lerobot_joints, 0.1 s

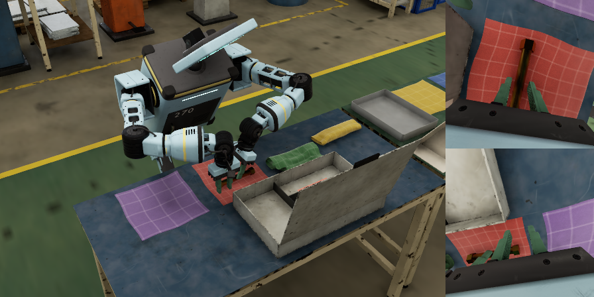R joints 125 26 -93 89 94 -89 62, 554 -114 86, 0 0 -100, 0 -100 0, 35. L joints 125 24 -102 107 93 -60 -8, 460 1 37, 1 -32 -95, -100 -1 0, 34. Torso joints 346. Base. Camera 1678 -792 1272, -68 41 -61, 52 85 -1
{"right_j1.pos": 125.3, "right_j2.pos": 26.4, "right_j3.pos": -92.8, "right_j4.pos": 89.0, "right_j5.pos": 93.6, "right_j6.pos": -89.1, "right_j7.pos": 62.4, "right_grip.pos": 32, "left_j1.pos": 125.5, "left_j2.pos": 24.4, "left_j3.pos": -102.4, "left_j4.pos": 107.4, "left_j5.pos": 92.8, "left_j6.pos": -60.2, "left_j7.pos": -7.8, "left_grip.pos": 31, "t1.pos": 346.1, "forward.pos": 0.0, "left.pos": 0.0, "turn_left.pos": 0.0}

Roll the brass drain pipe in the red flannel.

{"right_j1.pos": 125.2, "right_j2.pos": 26.4, "right_j3.pos": -92.8, "right_j4.pos": 89.2, "right_j5.pos": 93.5, "right_j6.pos": -89.0, "right_j7.pos": 62.6, "right_grip.pos": 32, "left_j1.pos": 126.6, "left_j2.pos": 25.6, "left_j3.pos": -101.2, "left_j4.pos": 108.1, "left_j5.pos": 94.3, "left_j6.pos": -61.5, "left_j7.pos": -8.4, "left_grip.pos": 31, "t1.pos": 346.0, "forward.pos": 0.0, "left.pos": 0.0, "turn_left.pos": 0.0}
